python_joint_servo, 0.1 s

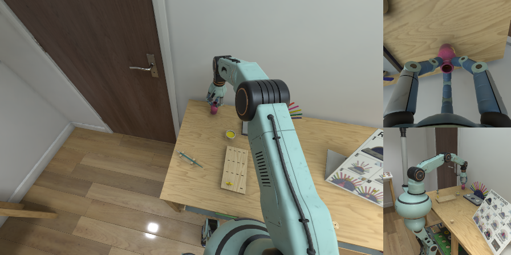R joints -18 64 48 -2 63 -24, 647 218 98, 1 0 -100, 73 68 1, 21, tips 0 -18 147, 15 9 147, -17 10 147. Torso joints 317. Base. Head 12 57. Camera 37 225 756, 53 11 -84, 21 -98 0
arm.servo_j([-0.322, 1.117, 0.843, -0.030, 1.098, -0.417])
arm.gripper.move(0.021)
arm.move_thumb(0.000, -0.018, 0.147)
arm.move_index(0.015, 0.009, 0.147)
arm.move_middle(-0.017, 0.010, 0.147)
torso.move(0.317)
base.move(0.000, 0.000, 0.000)
head.move(0.211, 0.995)

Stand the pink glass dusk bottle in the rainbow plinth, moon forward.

arm.servo_j([-0.322, 1.104, 0.842, -0.029, 1.118, -0.418])
arm.gripper.move(0.006)
arm.move_thumb(0.000, -0.006, 0.141)
arm.move_index(0.002, 0.001, 0.139)
arm.move_middle(-0.001, 0.000, 0.138)
head.move(0.209, 0.993)
